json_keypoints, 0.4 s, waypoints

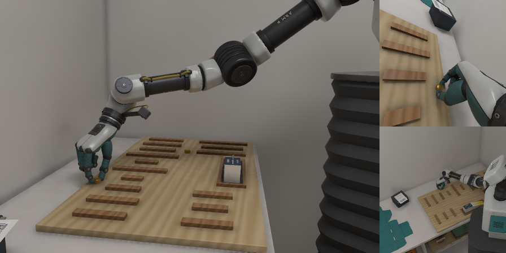R 485 -569 31, 2 0 -100, 99 14 2, 5, tips 15 32 124, 15 61 126, 6 44 70, -10 40 62, -21 39 56. Base. Camera 907 210 341, -68 -71 -20, -72 69 2
{"arm": {"points": [482.3, -569.7, 151.1, 472.1, -571.1, 30.9, 497.0, -567.7, 31.4], "thumb": [15.0, 32.4, 124.0], "index": [15.4, 61.3, 125.5], "middle": [6.3, 43.9, 69.8], "ring": [-9.8, 40.1, 61.9], "little": [-20.8, 39.5, 55.9]}, "base": [0.0, 0.0, 0.000]}

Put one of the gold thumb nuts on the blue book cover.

{"arm": {"points": [481.0, -569.0, 169.6, 473.3, -570.1, 49.4, 493.1, -567.4, 49.8], "thumb": [16.2, 47.9, 119.3], "index": [18.3, 45.3, 119.5], "middle": [6.3, 44.0, 65.2], "ring": [-9.7, 41.0, 57.5], "little": [-20.9, 40.0, 52.9]}, "base": [-0.9, 0.4, 0.000]}
